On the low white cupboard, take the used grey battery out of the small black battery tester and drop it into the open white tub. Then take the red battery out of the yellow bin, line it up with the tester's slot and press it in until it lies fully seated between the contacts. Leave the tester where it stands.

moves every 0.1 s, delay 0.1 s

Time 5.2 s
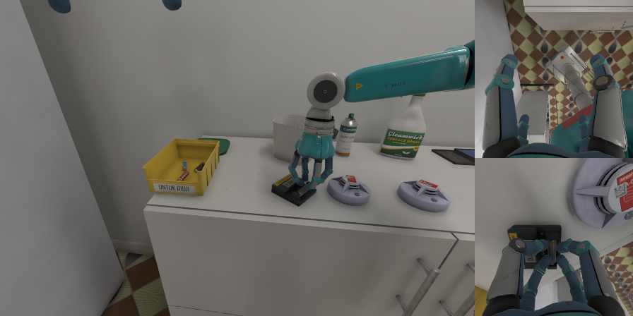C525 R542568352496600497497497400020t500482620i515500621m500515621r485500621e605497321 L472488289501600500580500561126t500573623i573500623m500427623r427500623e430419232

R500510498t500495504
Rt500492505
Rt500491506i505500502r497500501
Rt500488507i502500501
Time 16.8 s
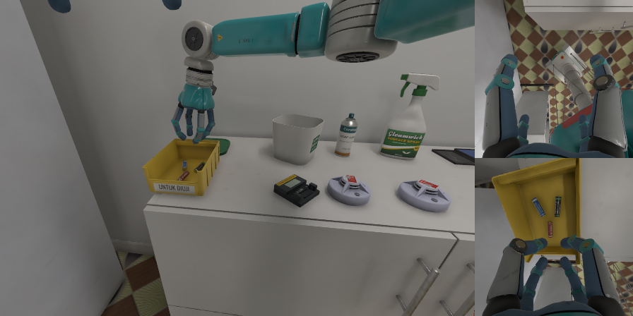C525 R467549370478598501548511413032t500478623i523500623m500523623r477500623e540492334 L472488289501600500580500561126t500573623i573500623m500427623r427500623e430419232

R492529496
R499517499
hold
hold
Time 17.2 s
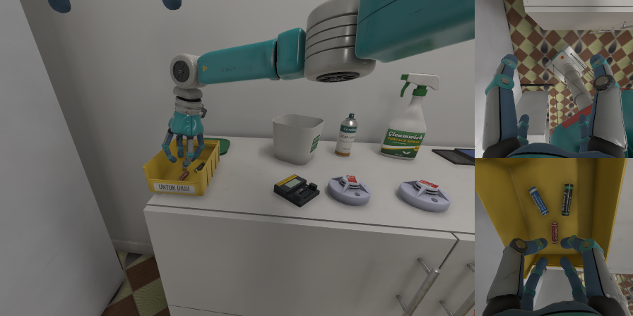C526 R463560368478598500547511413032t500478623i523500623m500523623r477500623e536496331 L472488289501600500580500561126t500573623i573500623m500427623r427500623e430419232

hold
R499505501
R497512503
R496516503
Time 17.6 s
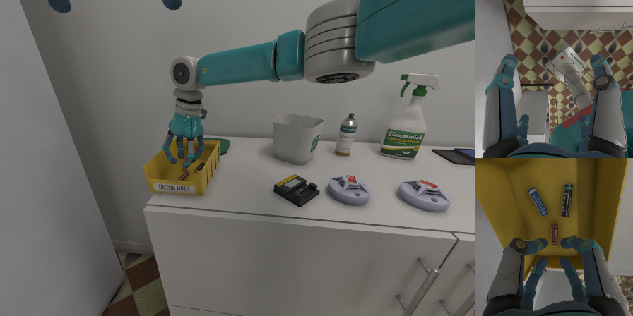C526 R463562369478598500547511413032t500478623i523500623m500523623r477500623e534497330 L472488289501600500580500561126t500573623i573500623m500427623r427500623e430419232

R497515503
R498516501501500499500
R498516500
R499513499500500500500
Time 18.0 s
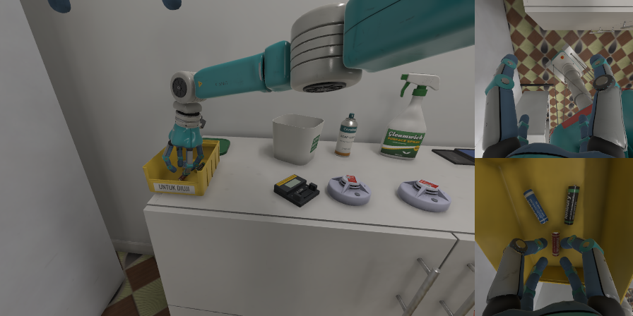C526 R461569370479598501547511413032t500478623i523500623m500523623r477500623e530499328 L472488289501600500580500561126t500573623i573500623m500427623r427500623e430419232

R500509500
R501504500
R500500499
hold
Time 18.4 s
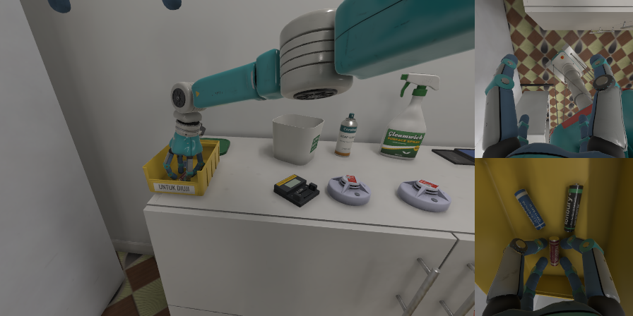C525 R461573370479598501547511413032t500478623i522500622m500523623r477500623e526501325 L472488289501600500580500561126t500573623i573500623m500427623r427500623e430419232

Ri501500501
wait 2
R500499499
hold
Ri502500501
hold
Ri502500502
Rt500504500i498500501m500496500r503500500
Rt500511500i489500500m500489500r511500500
R500501499i489500500m500489500
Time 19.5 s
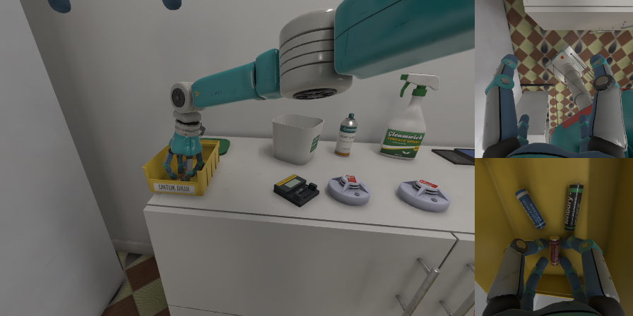C525 R461573370479598501547511413025t500481623i520500623m500520623r479500623e526501325 L472488289501600500580500561126t500573623i573500623m500427623r427500623e430419232

R500502499t500505500i495500500m500495500r507500500
Rt500503499i498500499m500498499r501500499
Rt500515492i481500489m500481489r518500490
Rt500524484i468500477m500468477r531500478
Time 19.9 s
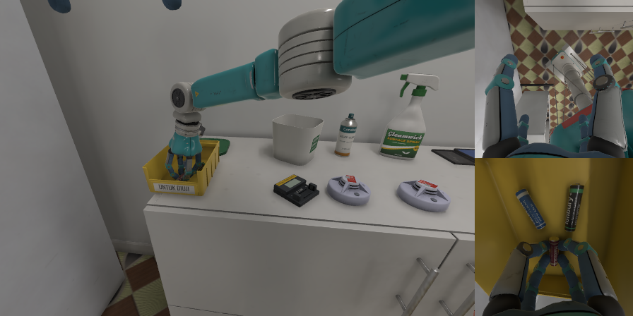C525 R461573370479598501547511413018t500485624i516500623m500516623r484500623e526501325 L472488289501600500580500561126t500573623i573500623m500427623r427500623e430419232

Rt500527481i465500473m500465473r533500474
Rm500467474r532500475
R501499499i466500473m500466473r533500474
R502489499t500526482i465500472m500465471r534500473
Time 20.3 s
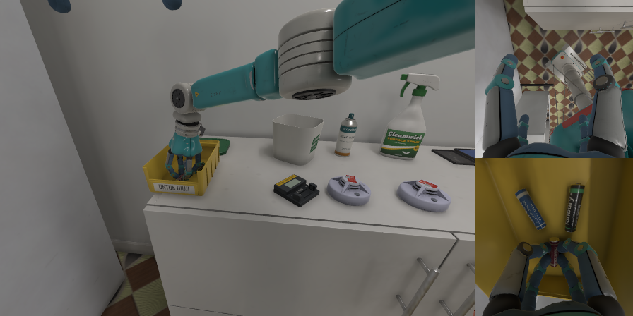C525 R461573370479598501547511413014t500487623i514500622m500514623r486500622e526501325 L472488289501600500580500561126t500573623i573500623m500427623r427500623e430419232

R503476499t500526481i465500471m500465470r534500472
R505461499501497500500
R508454498502493499500
R512458498504485497500
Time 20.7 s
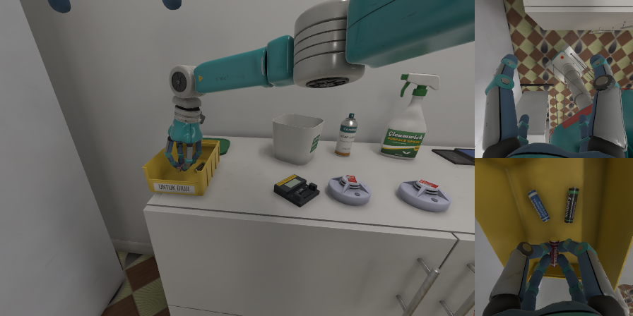C526 R463559370479598501552512415014t500487622i515500622m500514623r486500622e534495331 L472488289501600500580500561126t500573623i573500623m500427623r427500623e430419232

R516466496505477496500i464500470m500464469r535500470
R522474495505473495500
R529481494505472495500
R532488492505472495500
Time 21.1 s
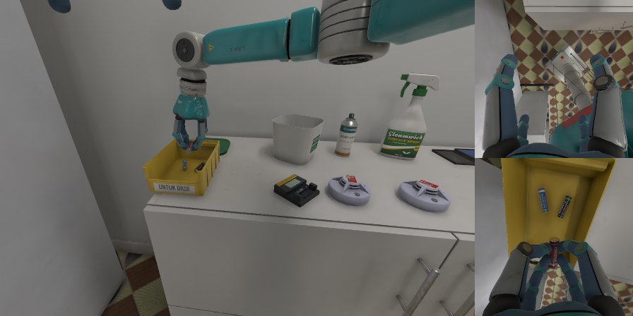C526 R472548368485599503580514441014t500487622i515500622m500514623r486500622e545488336 L472488289501600500580500561126t500573623i573500623m500427623r427500623e430419232

R534494491504472495500
R534497492504472495500
R535498492504472494500
R535499491503472494500
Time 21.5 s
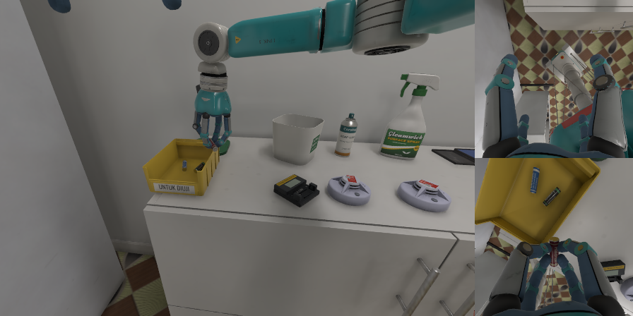C526 R485547365490599505596511475014t500487622i515500622m500514623r486500622e556486337 L472488289501600500580500561126t500573623i573500623m500427623r427500623e430419232

R534498492502472494500
R534498492502472494500
R534499492502472494500
R534499491501472494500
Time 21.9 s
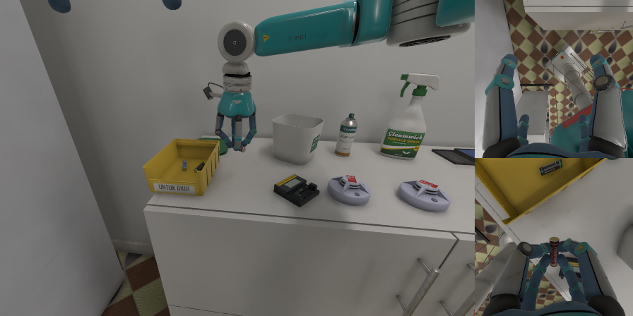C526 R500547362497600507598502517014t500487622i515500622m500514623r486500622e569483337 L472488289501600500579500561126t500573623i573500623m500427623r427500623e430419232

R534498491501472494500
R534498492501472494500
R534498492500472493500
R535499492500472493500
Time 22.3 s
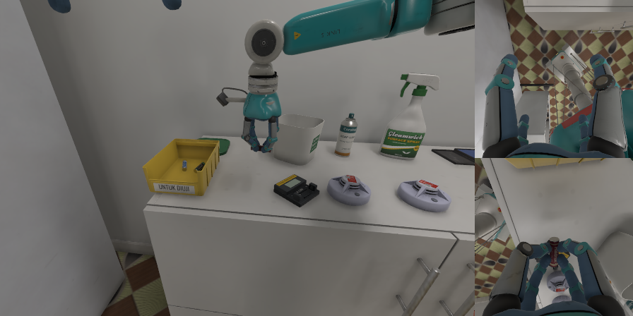C526 R514547358502600509582493556014t500487622i515500622m500514623r486500622e581479336 L472488289501600500580500561126t500573623i573500623m500427623r427500623e430419232

R535499492499473493500
R534499492499473493500
R534501491498472493500m501464469
R533506492498472492500m501464469
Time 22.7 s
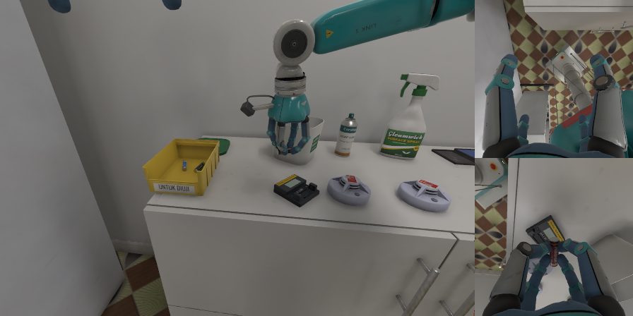C526 R531547355509599511547486587014t500487622i515500622m500514623r486500622e594474331 L472488289501600500580500561126t500573623i573500623m500427623r427500623e430419232

R530512493498473492500m501464468
R524522494497475493500i464501469m501464468
R517529495498479494500m501464468
R509529497499488496500m501464468
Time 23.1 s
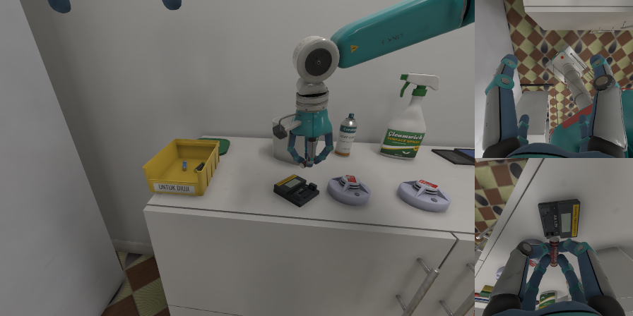C525 R542556352515598513511486598014t500487622i515500622m500514623r486500622e598475329 L472488289501600500580500561126t500573623i573500623m500427623r427500623e430419232

R503524499i464501469m501463468
R501513500500499500500i464501469m501463468
Ri464501469m501463468
Ri464501469m501463468
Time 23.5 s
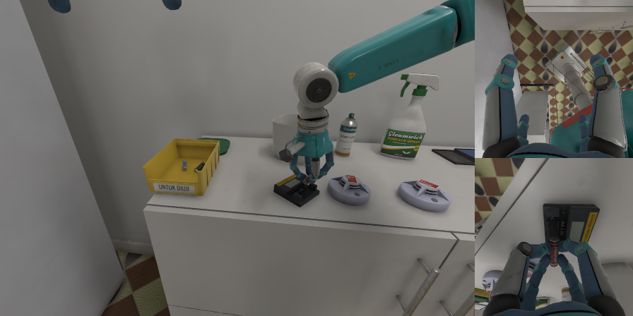C526 R543563352516598513507486599014t500487622i515500622m500514623r486500622e597478329 L472488289501600500580500561126t500573623i573500623m500427623r427500623e430419232

Rt501525482i464501469m501463468r535501469
Ri464501469m502463468r535501469
Ri464501469m502463468r535501469
Ri464501469m502463468r535501469
R499498500i464501469m502463468r535501469
Ri464501469m502463468r535501469
Ri464501469m502463468r535501469
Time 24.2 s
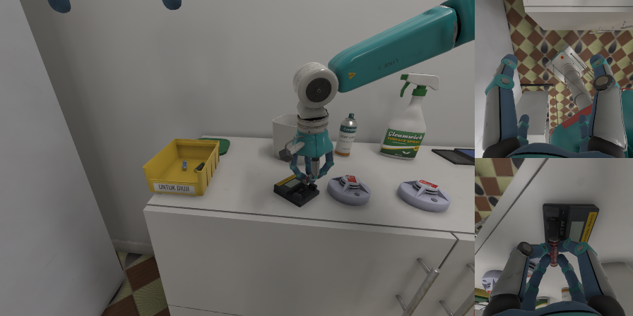C525 R542563352516598513507486599014t500487622i515500622m500514623r486500622e597478329 L472488289501600500580500561126t500573623i573500623m500427623r427500623e430419232

Rt501525482i464501469m502463468r535501469
Rt501525482i464501469m502463468r535501469
R498502496t501525482i464501469m502463468r535501469
R495508492500499500500t501525482i464501469m502463468r535501469
R494510491i464501469m502463468r535501470
R497508495i464501469m502463468r535501470
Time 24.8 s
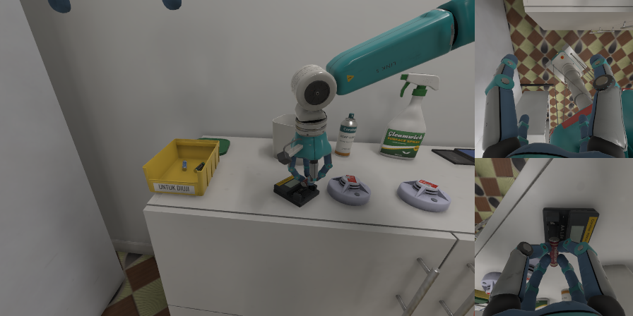C526 R541566350516598513506486599014t500487622i515500622m500514623r486500622e596481330 L472488289501600500580500561126t500573623i573500623m500427623r427500623e430419232

R499506498t501525483i464501469m502463468r535501470
R501505499t501525483i464501469m502463468r535501469
R500503499500500501500t501525483i464501469m502463468r535501469
R498500498t501525483i464501469m502463468r535501470
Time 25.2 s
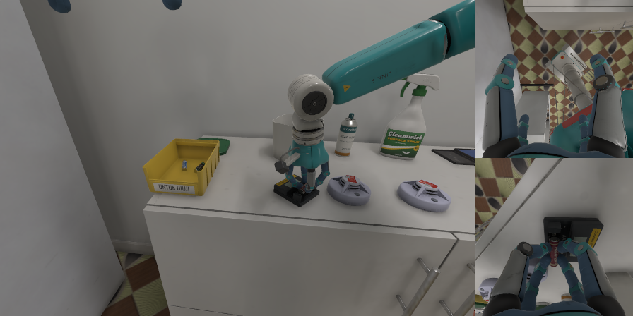C526 R540568350516598513506486599014t500487622i515500622m500514623r486500622e595482330 L472488289501600500580500561126t500573623i573500623m500427623r427500623e430419232

R498499498498500503500t501525483i464501469m502464468r535501470
R499499498496500505500t501525483i464501469m502464468r535501470
R500500499495500506500t501525483i464501469m502464468r535501470
R500500499494500506500t501525483i464501469m502464468r535501470
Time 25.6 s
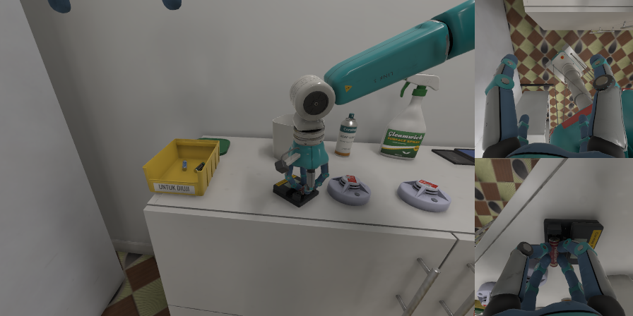C525 R539569349511599509507490599014t500487622i515500622m500514622r486500622e597482329 L472488289501600500580500561126t500573623i573500623m500427623r427500623e430419232

R501501499494500507500t501525483i464501469m502464469r535501470
R501503499494500507500t501525483i464501469m502464469r535501470
R501504499495500506500t501525482i464501468m502464468r535501470
R501507499496500504500t501525482i463501468m502464468r535501470
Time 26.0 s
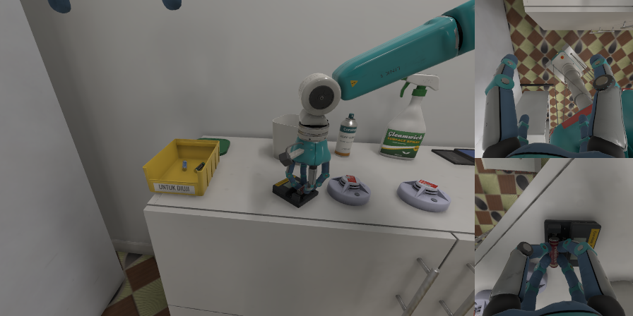C525 R539568349502600502507498600014t500487622i515500622m500514622r486500622e599480328 L472488289501600500580500561126t500573623i573500623m500427623r427500623e430419232

R501509499t501525482i463501468m502464468r535501470
R501511499501500498500t501525482i463501467m502463467r535501469
R501511498504500495500t501526482i462501466m502463467r535501469
R501512498505500493500t500528479r536500469
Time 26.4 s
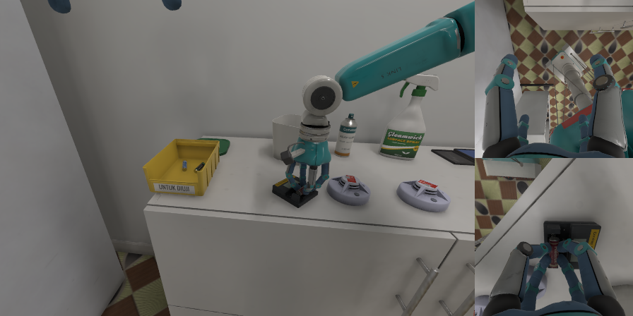C525 R539569349500600501508499600013t500487622i514500622m500514622r486500622e599481328 L472488289501600500580500561126t500573623i573500623m500427623r427500623e430419233

R501512499503500494500
hold
hold
hold
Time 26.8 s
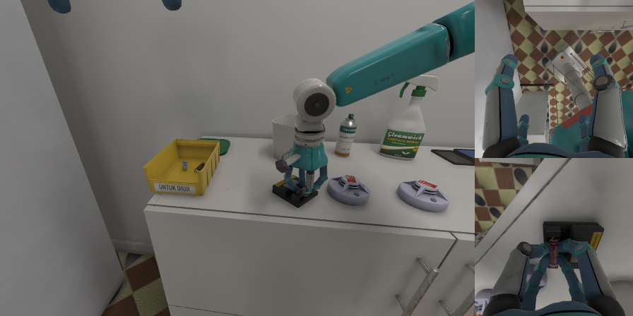C525 R539570349508599507507492599013t500487622i514500622m500514622r486500621e596483330 L472488289501600500580499561126t500573623i573500623m500427623r427500623e430419233

R501505499
R501501498
R501500499499500501500
R500499499
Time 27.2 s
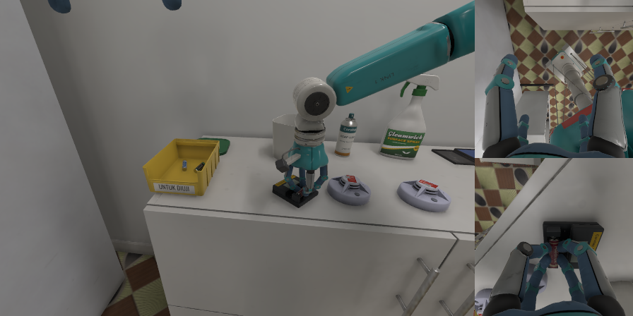C526 R539570349508599507507493599013t500487622i514500623m500514622r486500622e597482329 L472488289501600500580500561126t500573623i573500623m500427623r427500623e430419232

R500500499
R501502499
R501505499497500503500
R501508500495500506500t500527479i463500466m500463468r535500469
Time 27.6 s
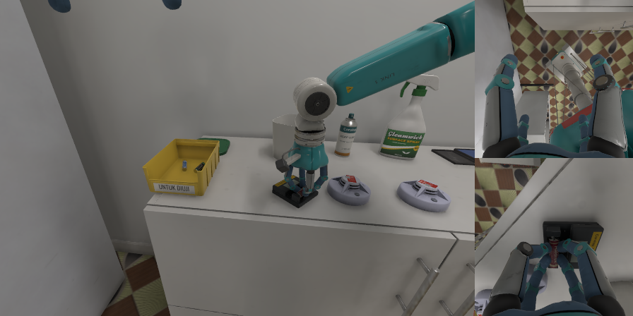C525 R539570349507600507507493599013t500487622i514500623m500514622r486500622e597482329 L472488289501600500580500561126t500573623i573500623m500427623r427500623e430419232

R501509500
R501510499
Rt500527479i462500465m500463468r536500469
Rt500528478i461500463m500462466r537500467
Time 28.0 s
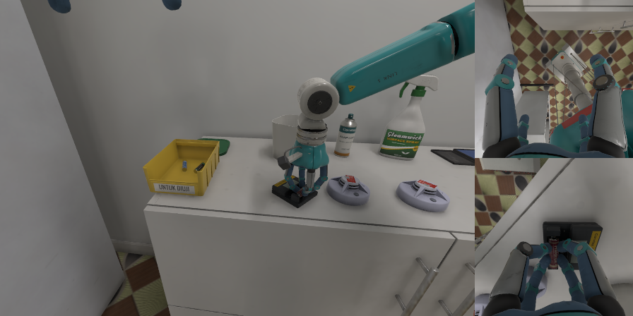C525 R539570349503600504508496600013t500488622i514500623m500514621r486500621e598482329 L472488289501600500579499561126t500573623i573500623m500427623r427500623e430419233

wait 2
R501506499499500501500t500516491i476500485m500477486r522500486
R500502499500500500500t500499500i499500500m500499500r501500500
R500499499t500498500i501500500m500501500r499500500
R500498499t500497500i503500500m500502500r498500500
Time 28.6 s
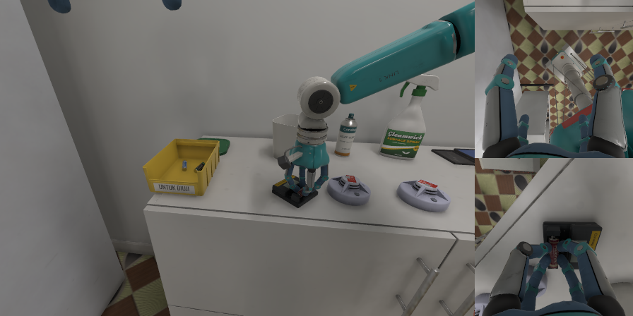C525 R539570349503600505508495600015t500487622i515500623m500515622r485500622e598482329 L472488289501600500580500561126t500573623i573500623m500427623r427500623e430419232

R501496500t500496500i504500500m500503500r497500500
R501493500t500491501i510500500m500507500r492500500
R501489500t500483501i517500500m500519500r481500500
R500488499500499500500t500476501i523500500m500524501r475500501
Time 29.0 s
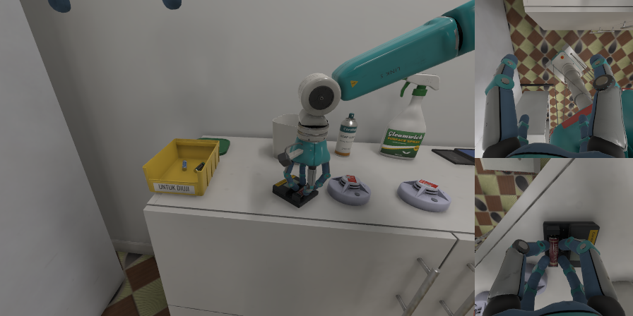C526 R539568349503600504508496600026t500480622i521500623m500520622r480500622e598481328 L472488289501600500580500561126t500573623i573500623m500427623r427500623e430419232

R500491499502493500500t500479501i520500500m500521501r479500501
R499495498504486499500t500487500i514500500
R500497498505483498500
R499497498505482497500m500503500
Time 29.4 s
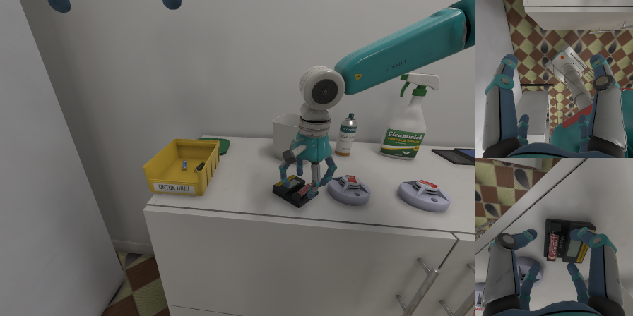C526 R538565348503600509491491599072t500457623i542500623m500542623r458500623e599479328 L472488289501600500580500561126t500573623i573500623m500427623r427500623e430419232

R500497498504482497500t500499500
R499498498504482497500
R500498498504483497500
R499498497504483496500
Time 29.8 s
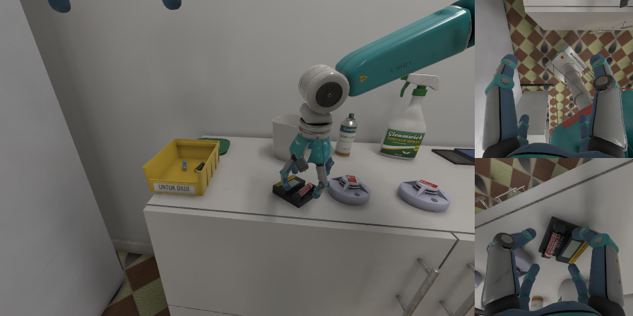C526 R538564348504598517465486592074t500456623i544500623m500543623r457500623e599478328 L472488289501600500580500561126t500573623i573500623m500427623r427500623e430419232

R499497498505483496500e496497502
R499497498505483496500
R500497498504483495500
R500498498504484495500
